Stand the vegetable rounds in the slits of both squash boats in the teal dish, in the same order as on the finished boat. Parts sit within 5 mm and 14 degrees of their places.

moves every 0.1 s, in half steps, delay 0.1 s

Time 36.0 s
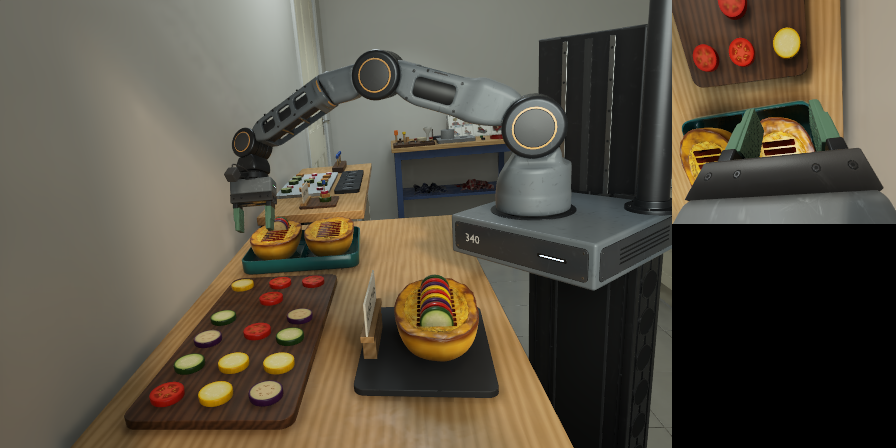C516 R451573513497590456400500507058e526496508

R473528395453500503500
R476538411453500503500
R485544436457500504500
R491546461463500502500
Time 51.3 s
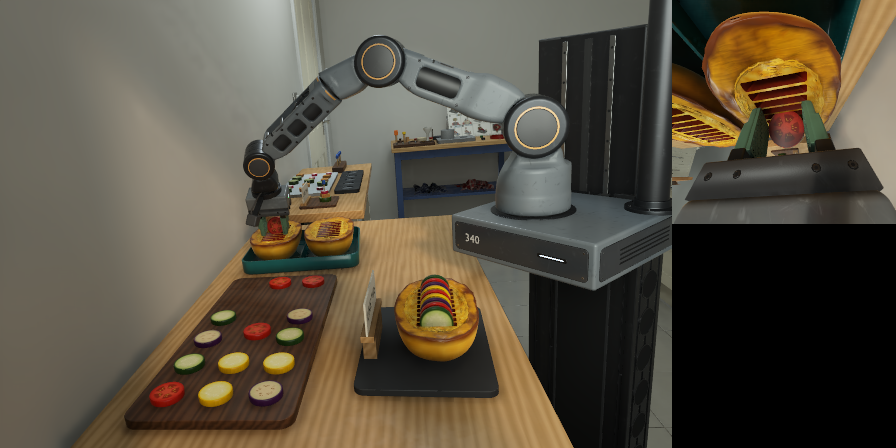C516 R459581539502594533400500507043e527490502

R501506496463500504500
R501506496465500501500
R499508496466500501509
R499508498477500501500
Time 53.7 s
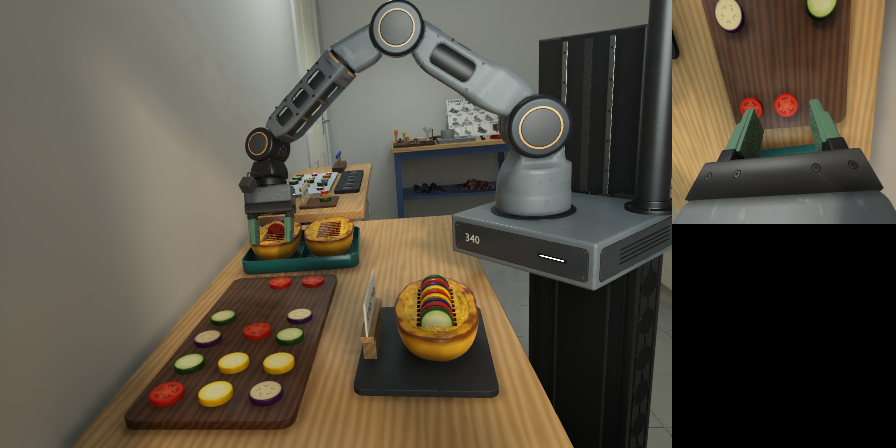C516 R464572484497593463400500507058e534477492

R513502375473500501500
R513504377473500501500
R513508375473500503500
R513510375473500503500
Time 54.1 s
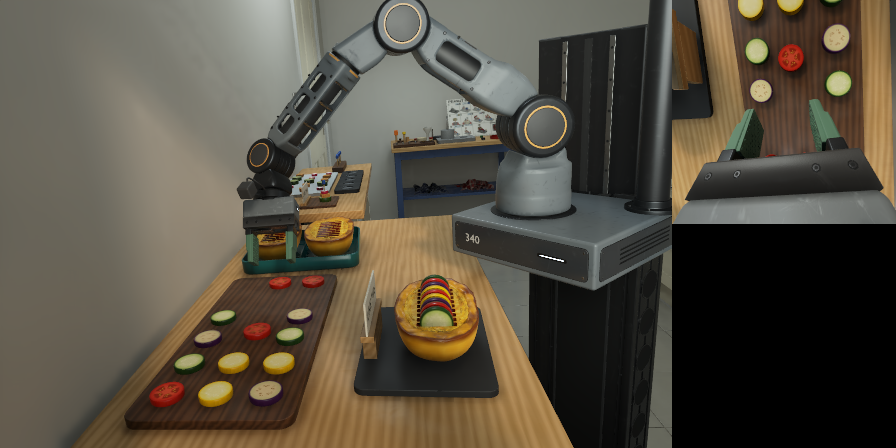C516 R468573453496583444400500507058e534476484

R513512377475500502500
R512516380475500502500
R514522379475500502500
R513526388473500503500
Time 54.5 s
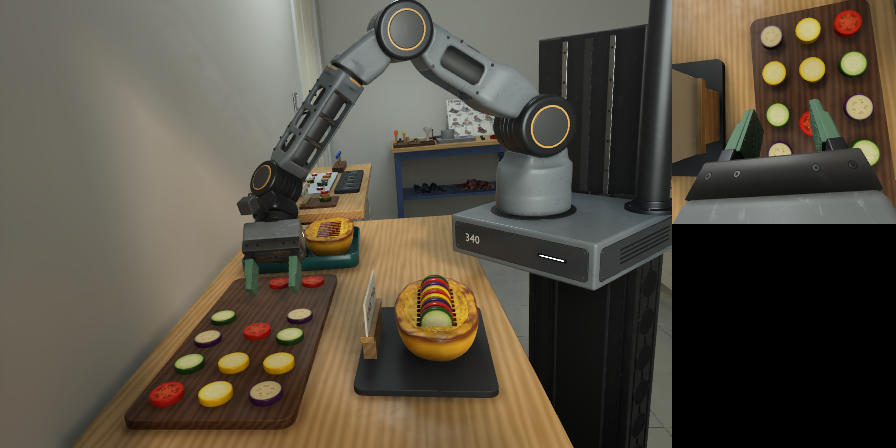C516 R470576426495571430400500507058e532480473

R510530404473500503500
R507534426477500501500
R505534446481500500500
R502530470488500502500
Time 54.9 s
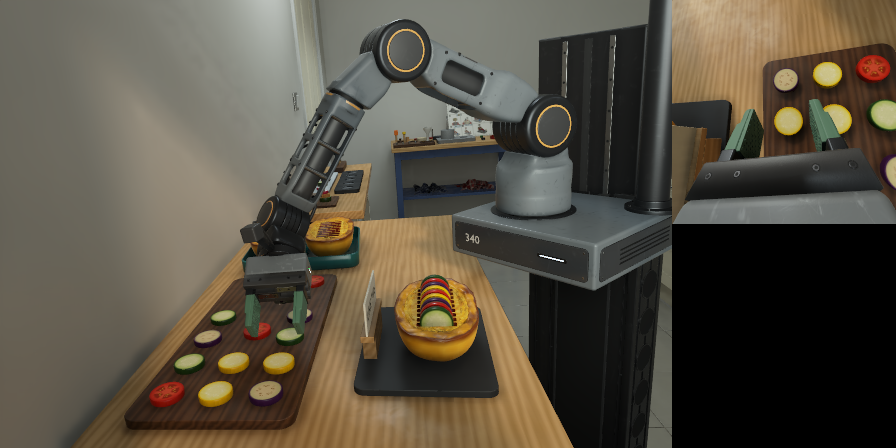C516 R473582407495558419400500507058e529488464

R502524487494500502500
hold
R500504500
hold
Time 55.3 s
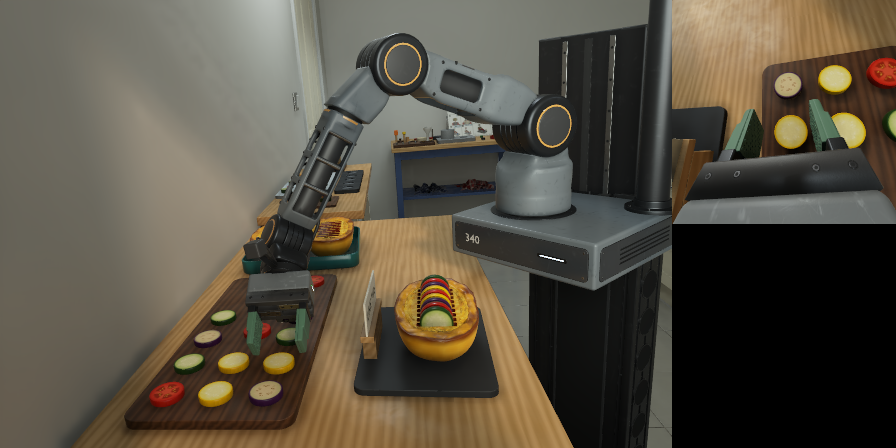C516 R473586404494554416400500507058e527493462

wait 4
R496512501
R495526504500500500497
R497526503
R498518501
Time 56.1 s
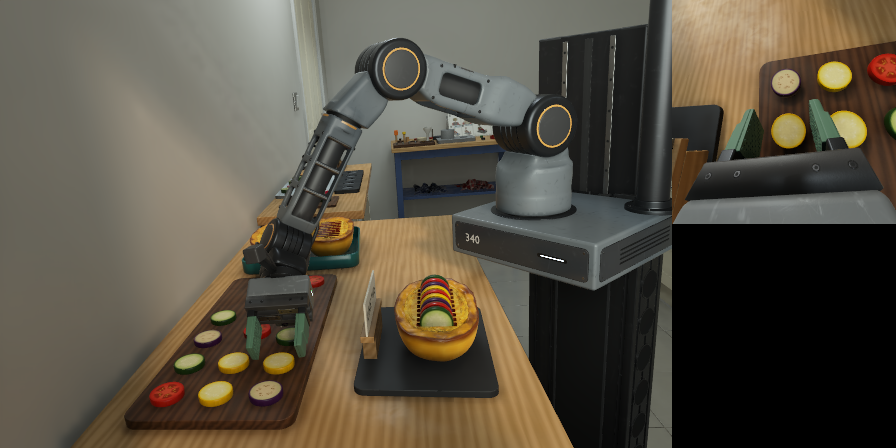C516 R472589405494554416400500507058e525496462

R500508500
R500504500
R500502500500500500497
hold
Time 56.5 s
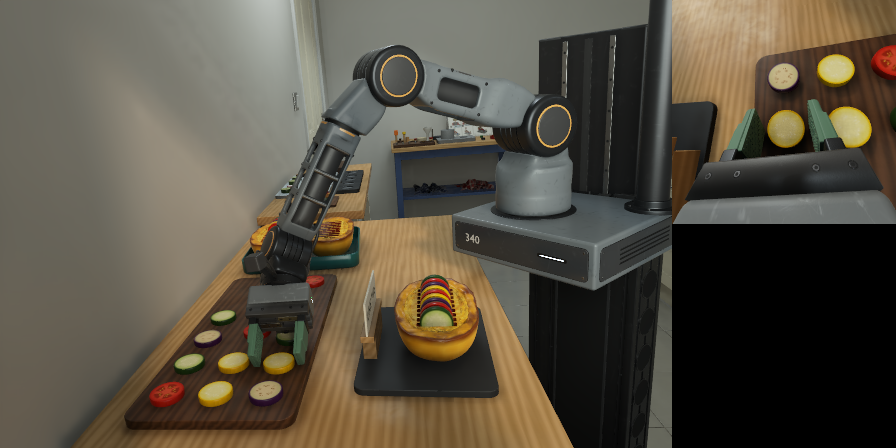C516 R472592405494554416400500507055e525498462

R500502500499500498497
hold
R500502500500500500497
hold
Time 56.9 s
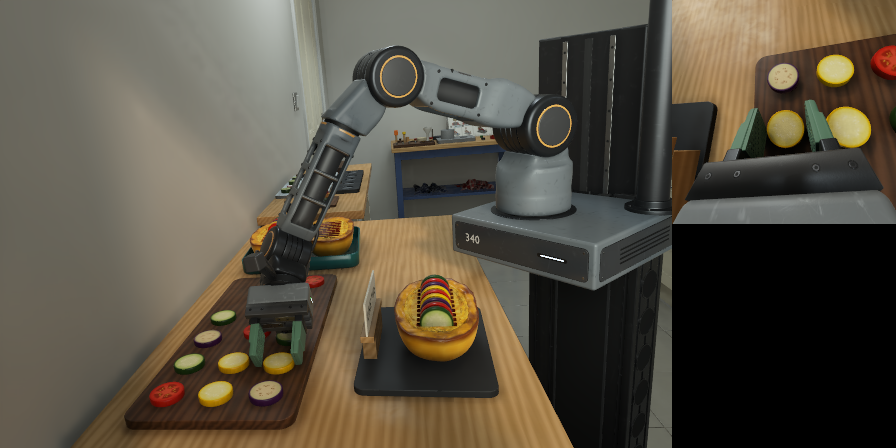C516 R472591405494554416400500507049e525498462

R502502499502500499497
hold
hold
R501488502508500497497
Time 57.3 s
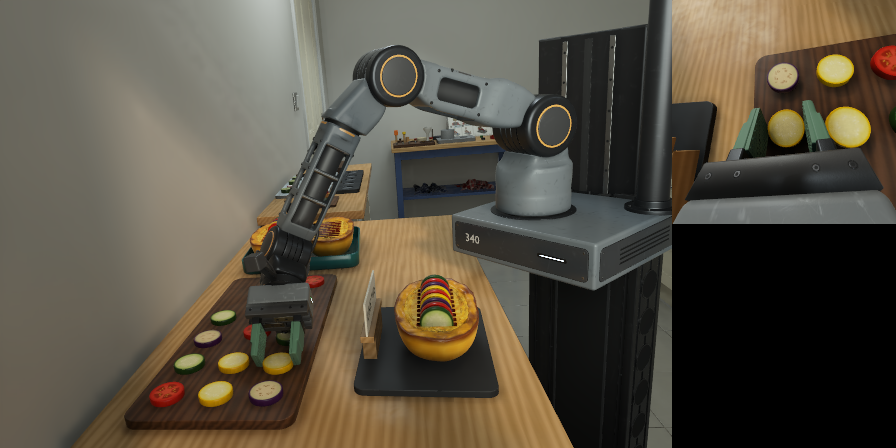C516 R472592405494555416400499507045e525498462

R499472509516500497500
R496452531525500498500
R493442559533500497500
R490442590535500499500
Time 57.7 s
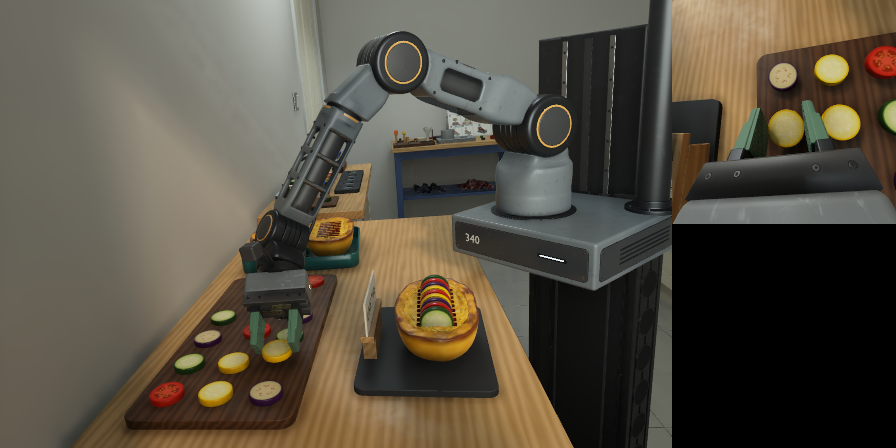C516 R472586408495564423400500507044e528491463

R487450612537500498500
R485460623537500498500
R485470630537500498500
R485478630537500496500
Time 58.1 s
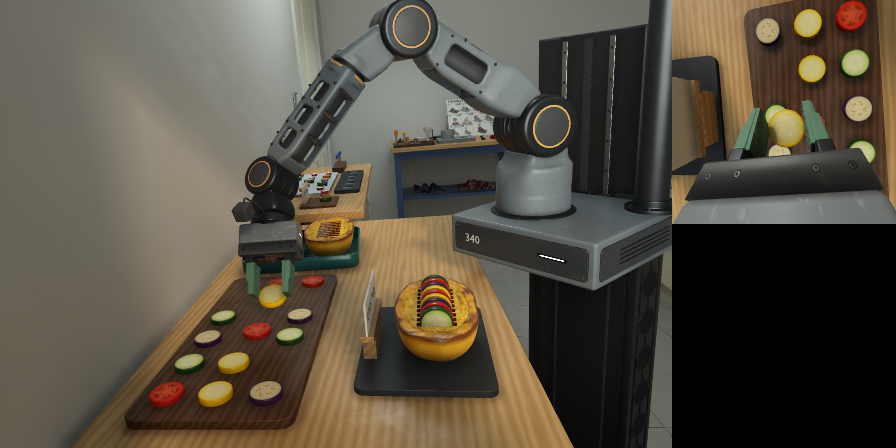C516 R469575431496582443400500507043e533478471

R485484632537500496500
R486488634537500498500
R486492634537500498500
R486496634539500495500
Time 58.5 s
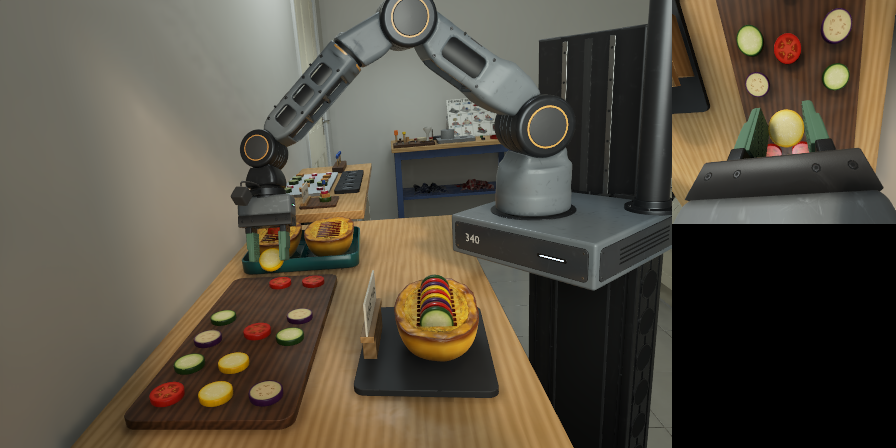C516 R466571459497594467400500507043e536474480

R485498636539500495500
R487500635537500498500
R487502637537500498500
R485506638539500497500
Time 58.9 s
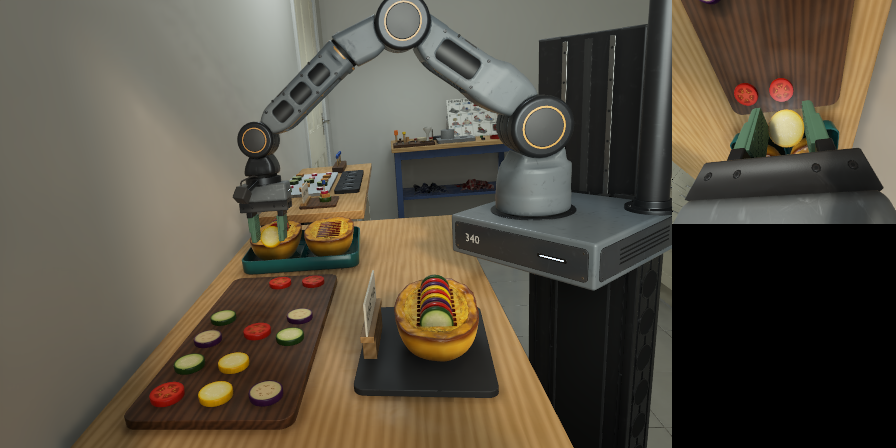C516 R463570488499600494400500507043e535475487

R485510636539500495500
R488514627537500496500
R488516616537500498500
R492518596535500499500
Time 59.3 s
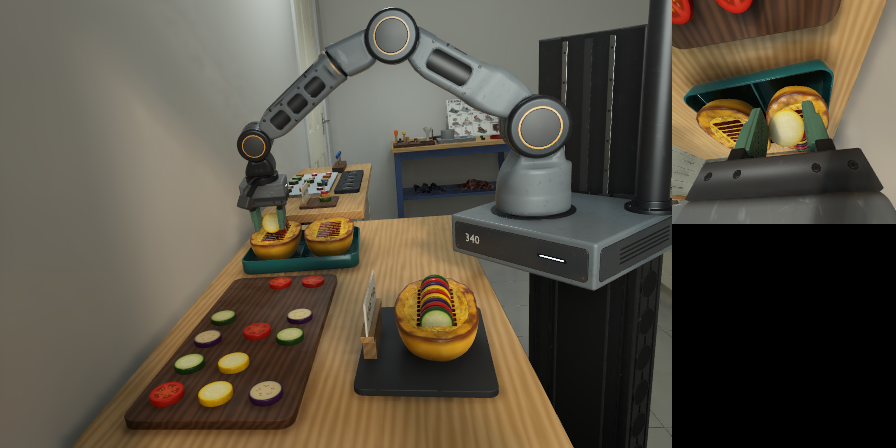C516 R460572517502598522400500507043e531481494

R493518572529500499500
R495518548518500498500
R498516526
R501510510
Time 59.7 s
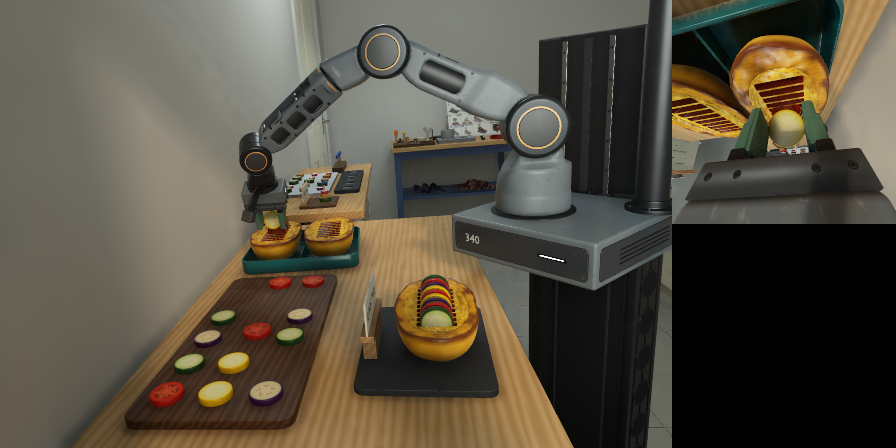C516 R458576534503591541400500507043e528487498

hold
hold
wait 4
R499506503
R500514506
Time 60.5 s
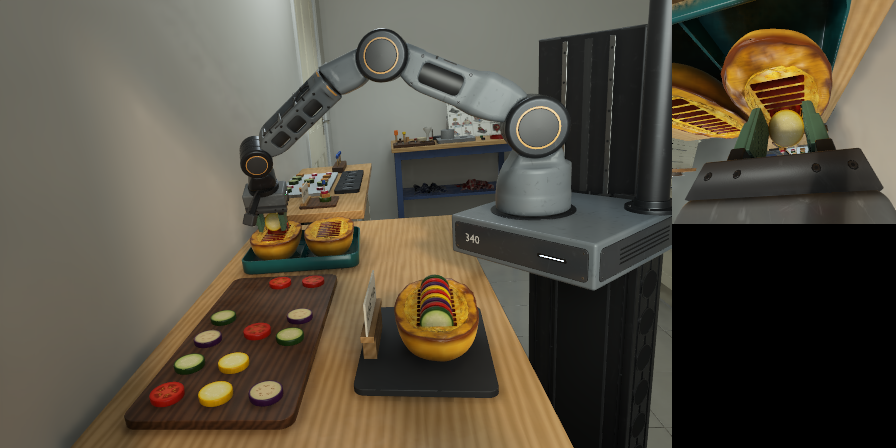C516 R458577535503591542400500507043e527488498

R500518506
R501516502496500501500
R499510498484500501500
R499506498471500501500
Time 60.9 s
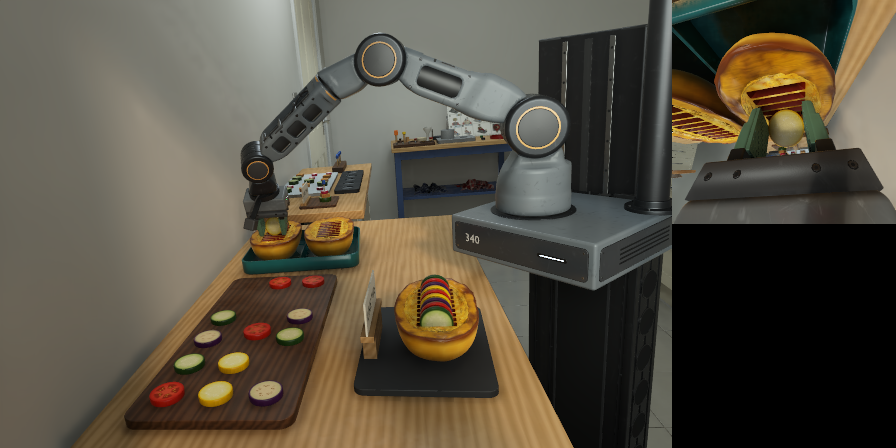C516 R458580536503591541400500507044e526490499

R499506498465500503500
R501506496461500503500
R500506494463500502500
R501508496465500501508
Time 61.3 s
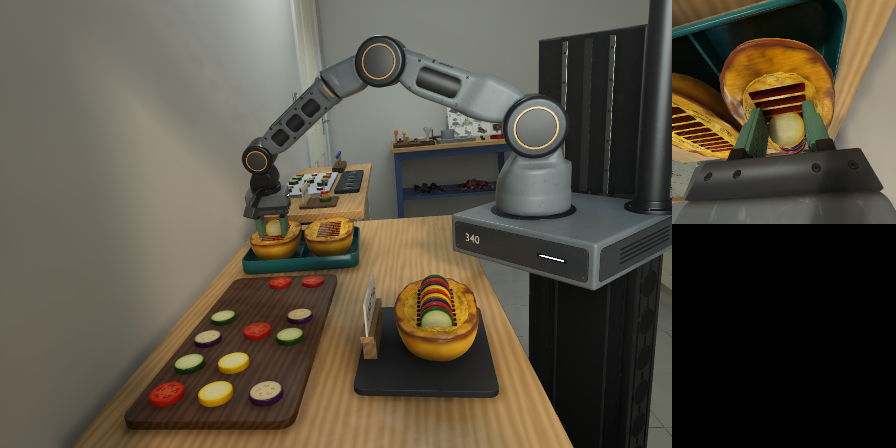C516 R458581535501599517400500507044e527490505

R499506498477500501500
R500504500
hold
hold
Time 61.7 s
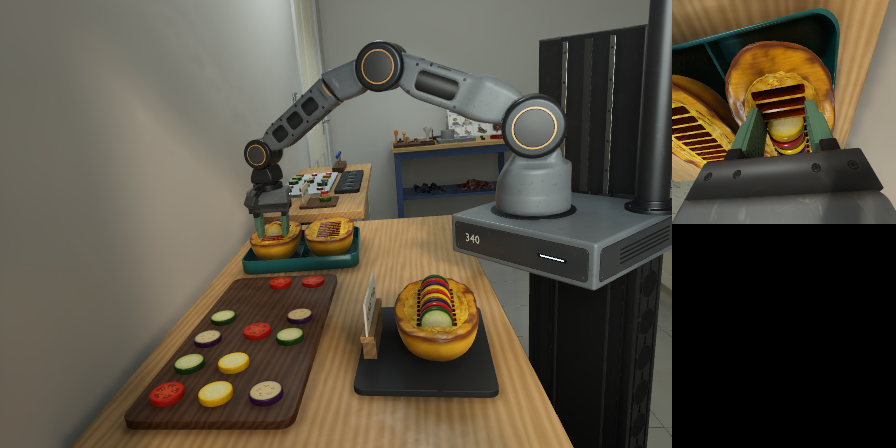C516 R458582535500600500400500507052e528492508

hold
hold
hold
hold
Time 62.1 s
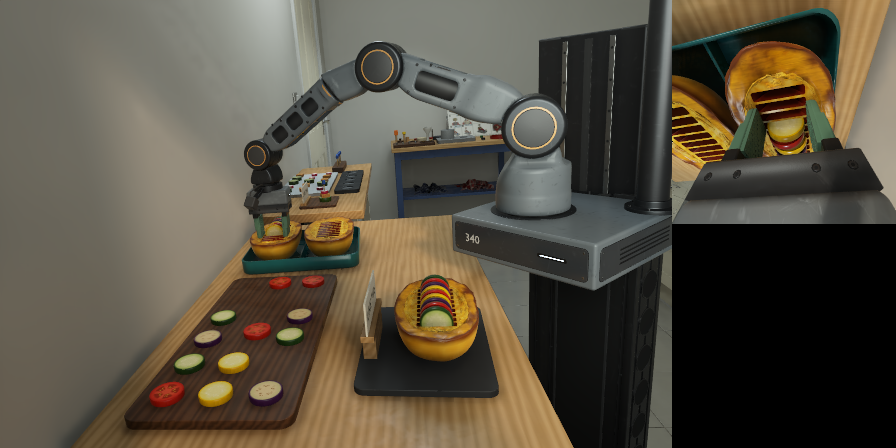C516 R458583535500600500400500507052e528492508

R500498500500500500506
R500486500
R502472493498500501500
R507464466490500501500
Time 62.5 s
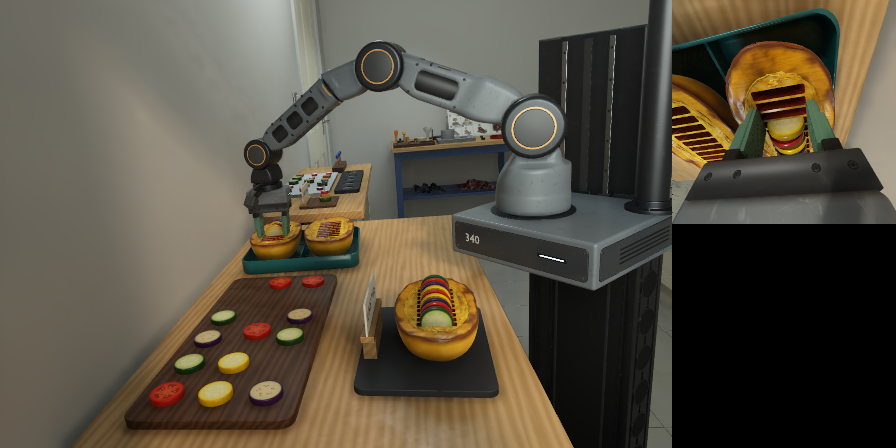C516 R458582535500600500400500507052e528492508

R514462434479500501500
R519470405473500501500
R524482384469500502500
R525490375465500501500
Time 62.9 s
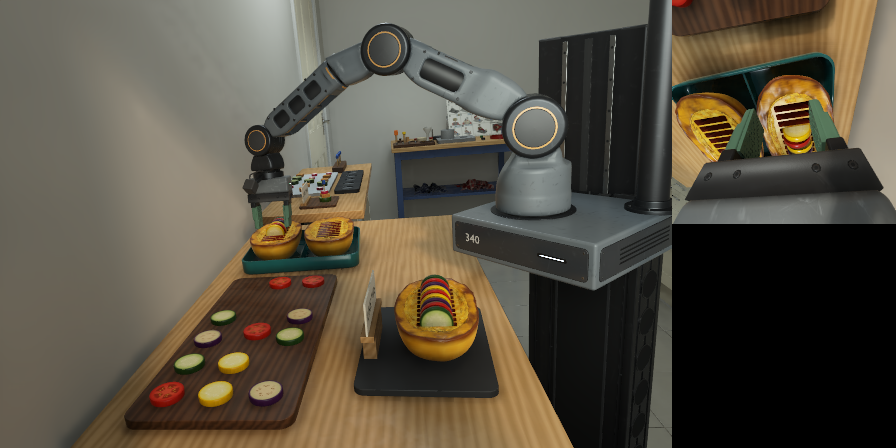C516 R461574521499599487400500507058e531484504

R524494372463500502500
R525498375465500501500
R525500375465498501500
R527504373463498504500
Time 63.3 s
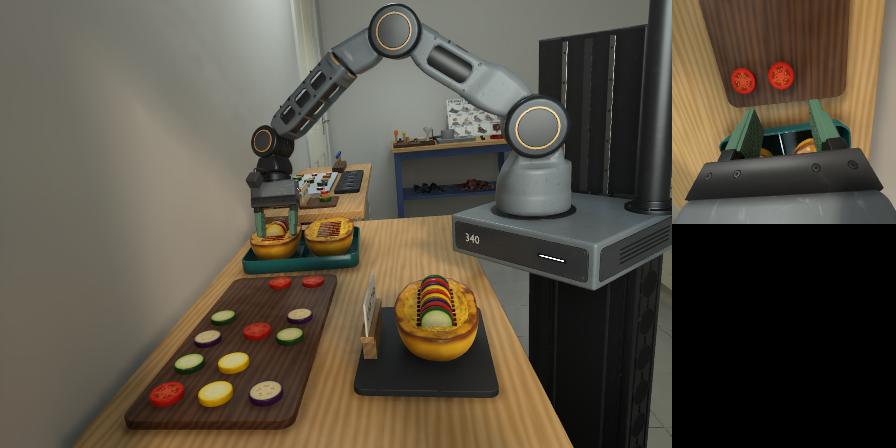C516 R466573494497592462400500507058e534477497

R525510375465500503500
R526516377465500501500
R525520380463500502500
R524526389463500502500
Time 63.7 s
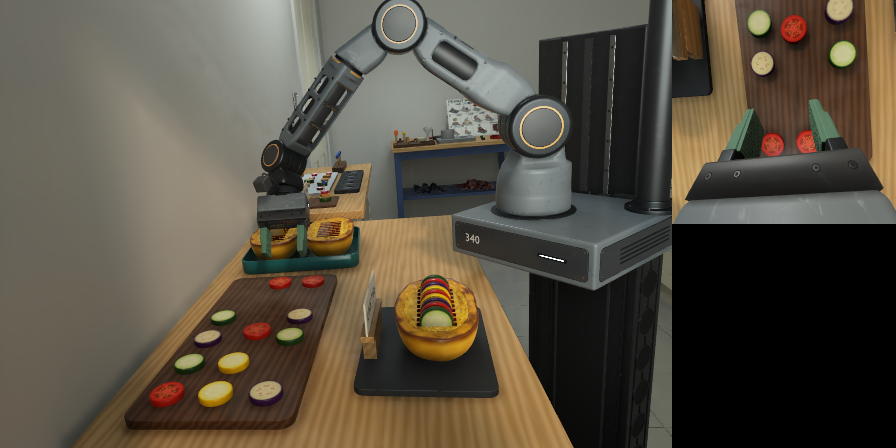C516 R472574467496579439400500507058e534476490

R522534402465500501500
R516540427469500502500
R511540452473500503500
R506534475484500501500
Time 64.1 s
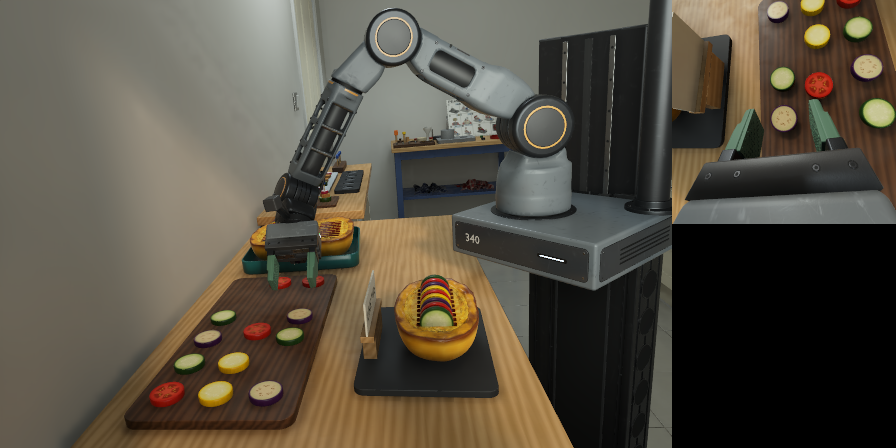C516 R476581446495561421400500507058e529483484

R502526489
R501514497498500501500
hold
hold
